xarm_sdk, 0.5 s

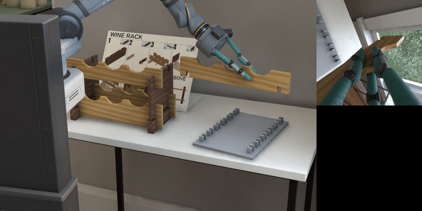R 403 -559 252, -25 -77 -58, 32 -63 71, 20. Base. Camera -1254 -669 786, 90 23 -36, 24 -97 -1
arm.set_servo_cartesian([402.9, -558.7, 252.2, 129.6, 23.7, 0.7])
arm.set_gripper_position(134)
base.move(0.0, 0.0, 0.0)

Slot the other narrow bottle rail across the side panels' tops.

arm.set_servo_cartesian([456.1, -451.6, 269.8, 129.6, 23.9, 2.3])
arm.set_gripper_position(2)
base.move(0.0, 0.2, 0.0)
